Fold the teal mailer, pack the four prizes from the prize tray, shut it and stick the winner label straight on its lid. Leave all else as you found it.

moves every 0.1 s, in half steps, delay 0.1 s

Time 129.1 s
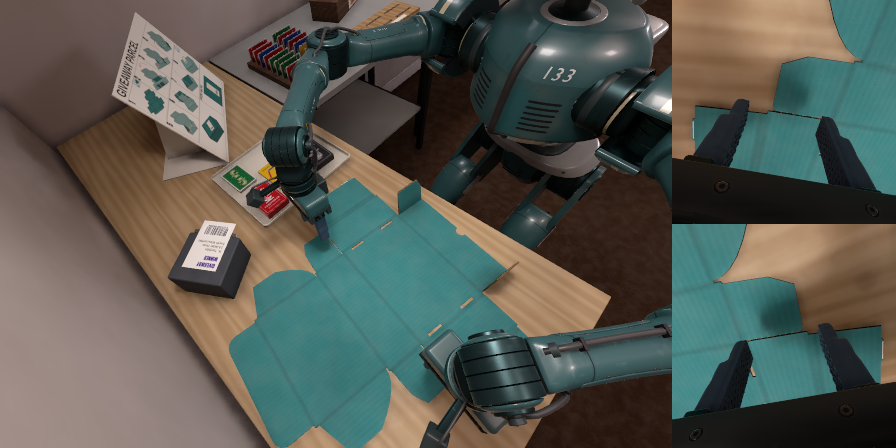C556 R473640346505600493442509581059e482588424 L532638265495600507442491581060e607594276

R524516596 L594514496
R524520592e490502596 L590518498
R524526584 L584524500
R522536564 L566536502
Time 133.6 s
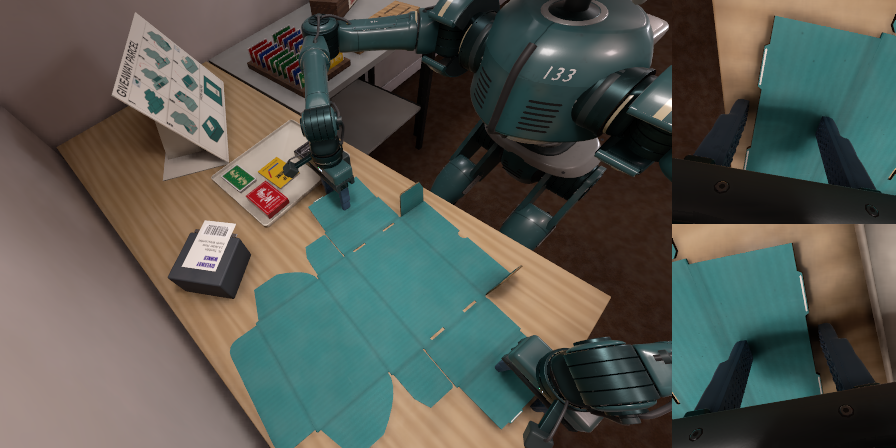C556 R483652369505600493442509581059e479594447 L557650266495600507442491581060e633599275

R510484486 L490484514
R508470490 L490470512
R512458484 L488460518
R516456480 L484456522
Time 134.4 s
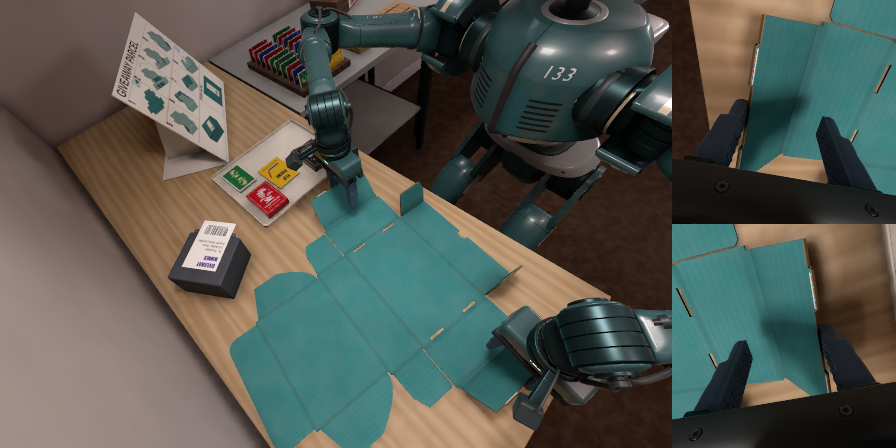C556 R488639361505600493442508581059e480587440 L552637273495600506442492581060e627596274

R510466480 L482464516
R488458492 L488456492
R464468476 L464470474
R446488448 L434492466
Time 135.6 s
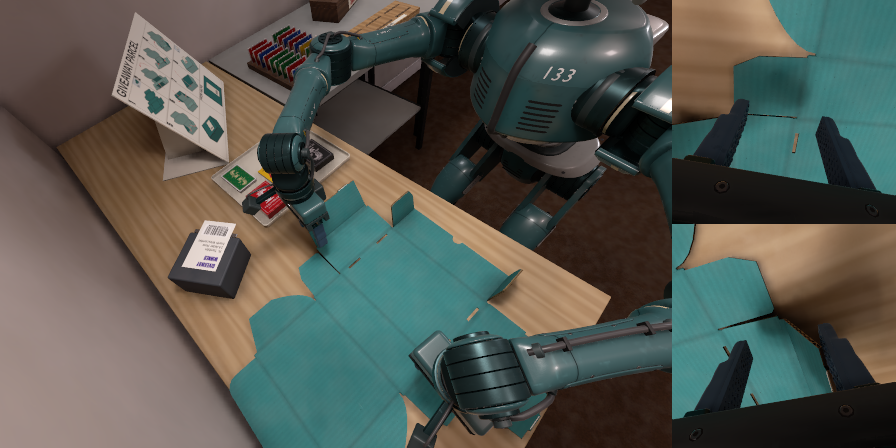C556 R471639337505600493442508581059e486588413 L523636265495600507442491581060e597594278

hold
R496480500 L524504508500496500488
R496462500500498500487 L548504518500494500476
R512464498500494500500 L556504522500494500500
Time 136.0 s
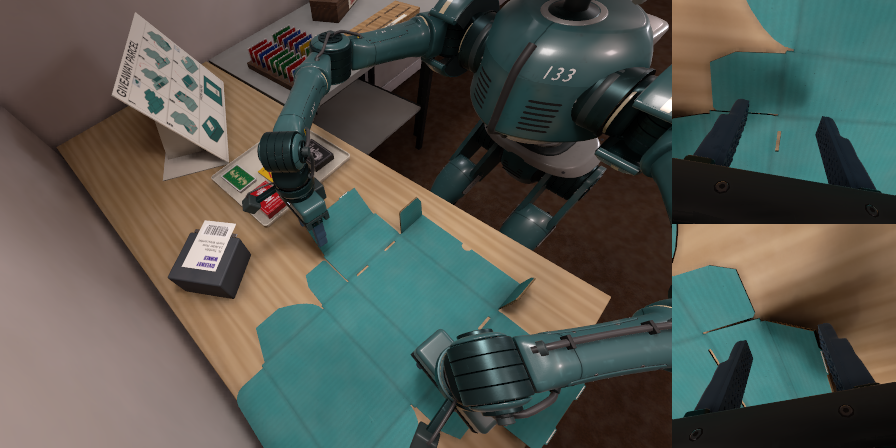C556 R471637337505600493442509581059e486587413 L525637266495600507441491580059e600594278

R528478498500488500477 L554504522500492500474
R538486496500488500500 L554504520502492500500
R544492494500488500483 L556502520502492500480
R550506492500492500500e502492500 L554504522500492500500e556498494
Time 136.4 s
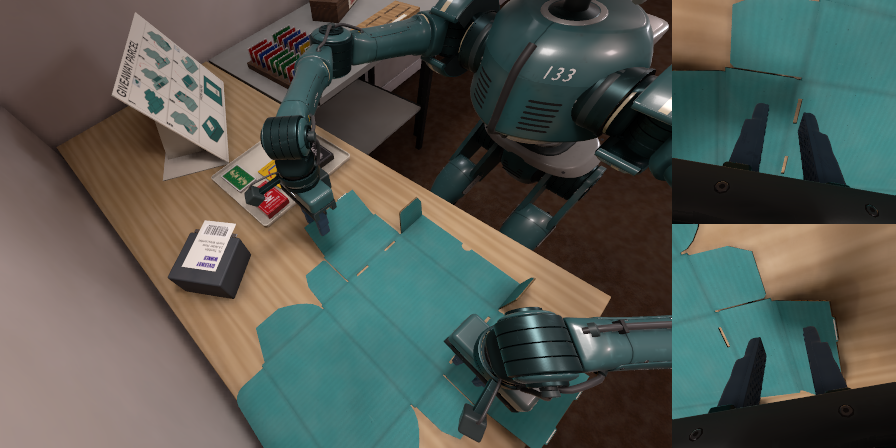C556 R476631336505600493436509577033e487584413 L537638270494600506436491577024e614596275

R558522490500496500487e502498498 L550504520500494498500e552496496
R564534490e500510492 L532502512
R562542490 L512504504
R538554492 L500524500502500500500
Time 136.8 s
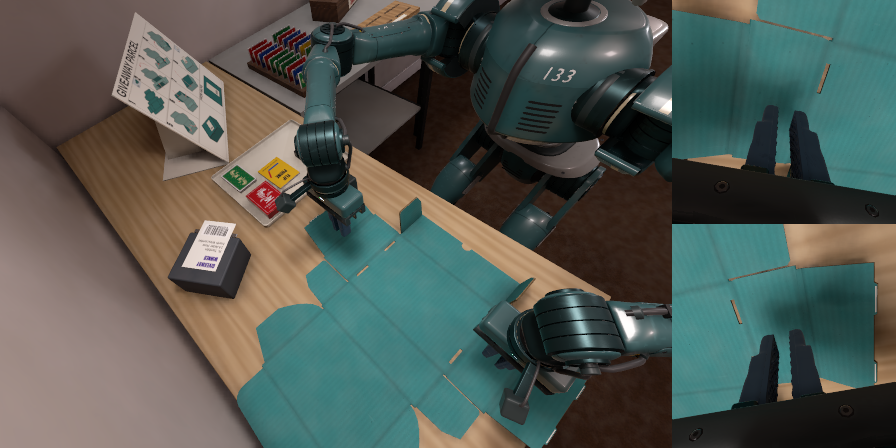C556 R489635334505600493433508574012e487585413 L547639275494600506433492574012e624595274

R512564496 L500544500
R500560500 L500548500
R498548502 L500540500
R498534500500498500500 L500530500
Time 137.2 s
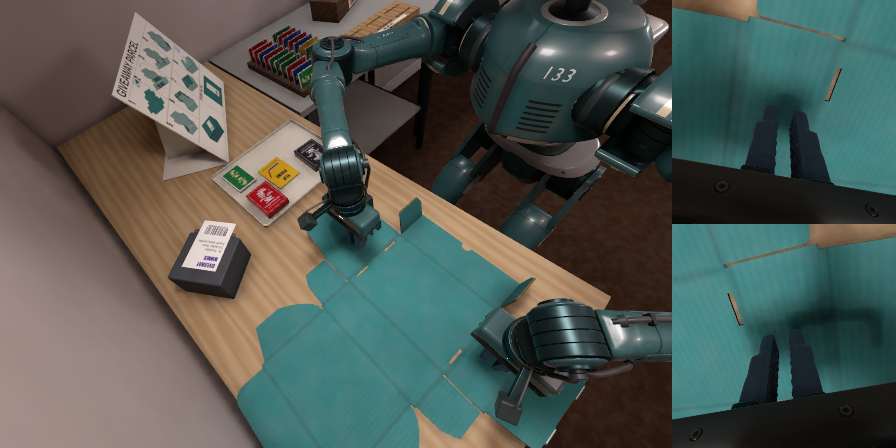C556 R494648334506600493433509574012e487591412 L547646275494600507433491574012e625598274

R500524500 L500522500
R500512500 L500512500
R500506500
hold
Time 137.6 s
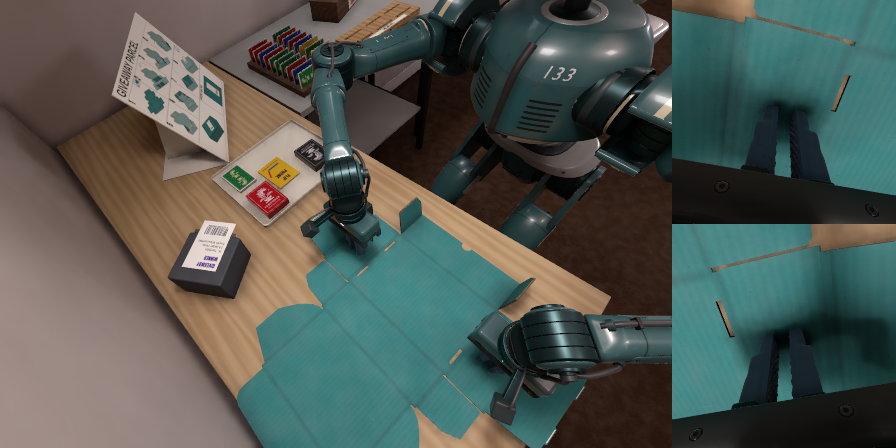C556 R494652334505600493432509573011e486593412 L547650275494600506433491574012e625599274

hold
R506508514500504498500 L498508508500502500500
R512508528500506498500 L496508516500506500500
R514510536502508500500 L496508522502508498500
R514510536502508500500 L496508524502508500500
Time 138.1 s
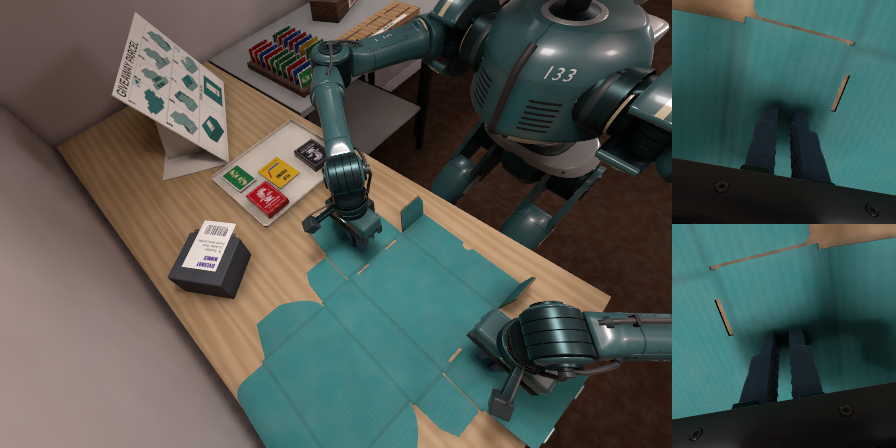C556 R495652336505600492434509575011e485593415 L547650276494600506434492575013e625599274

R516510536502508498500 L496508524502508500500
R516510536502508498500 L496508524502508500500
R516510536502508498500 L494508524502508500500
R516510538502508498500 L494508524502508500500
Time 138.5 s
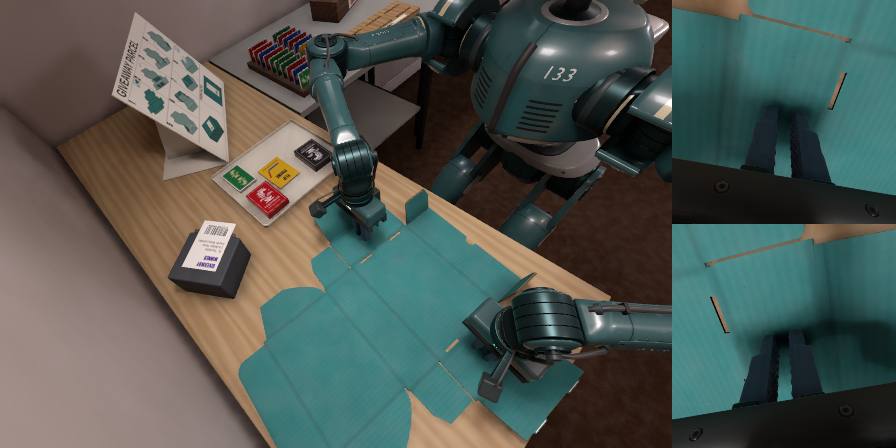C556 R498652344504600492439509579011e482592423 L546650280494600506439492579013e623600274

R516510538502510498500 L494508524502510498500
R514510534502508498500 L496508522504508498500
R510510522 L498508516504506500500
R506504512504502498500 L498504508
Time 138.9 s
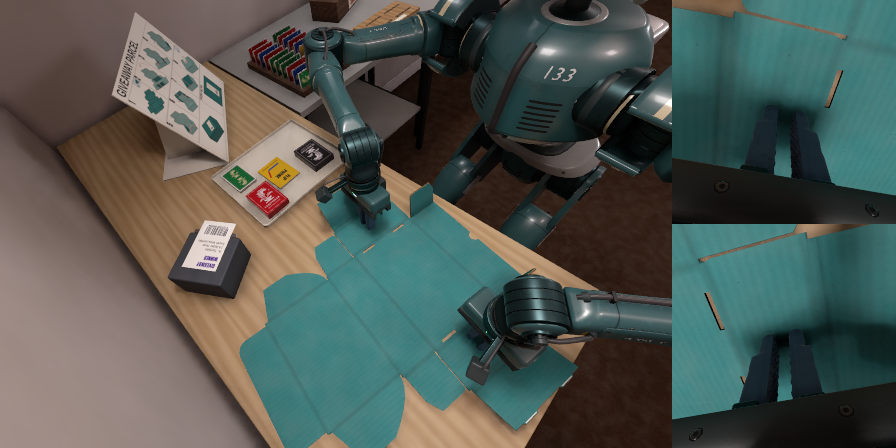C556 R501652351504600491444509582011e481592428 L545650284495600506444492582013e622600274

R502478506 L498476504
R498448500502500498510 L496448500500500500509
R484436492 L486438488
R468448484500500500519 L474448474500500500519
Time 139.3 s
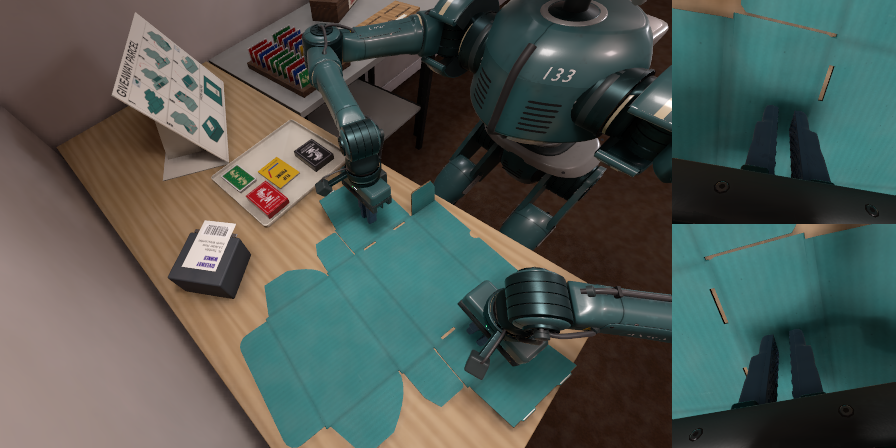C556 R501647351505600493444509583016e481589428 L545645285495600507445492583015e621598274

R454462476 L462462466502500500500e462478504
R450472474500500500517 L458472462500500500517
R448476472 L458478460
R446480472500500500516 L458482458500500500516
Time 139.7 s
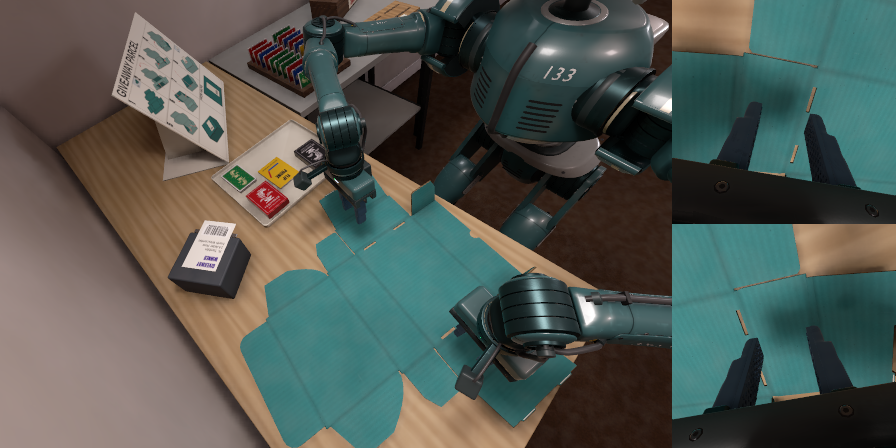C556 R492637346505600493444509583044e482586425 L537635278495600507445491583043e613594275

R438494472 L454494452
R436506476 L454508452
R460508488 L472510470
R488504496 L492504490
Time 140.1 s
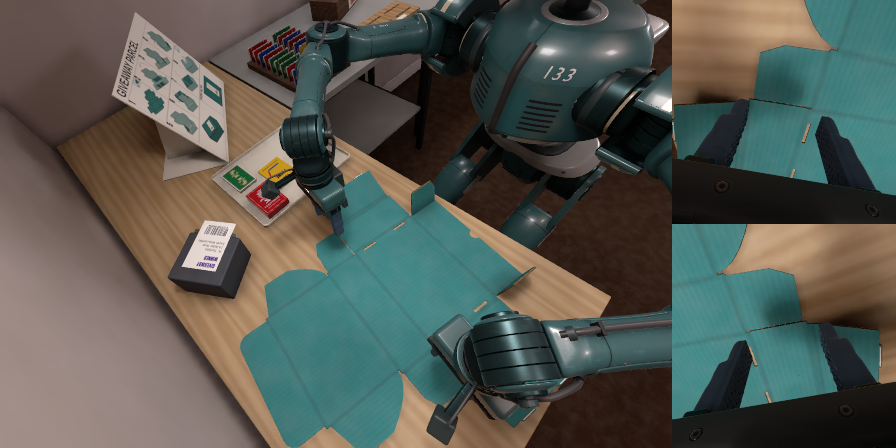C556 R479636340505600493444509582060e484586418 L528634267495600508445491583059e602593277

L500500498
R500500500
R500506500 L500506500
R500530494 L500530498500498500500
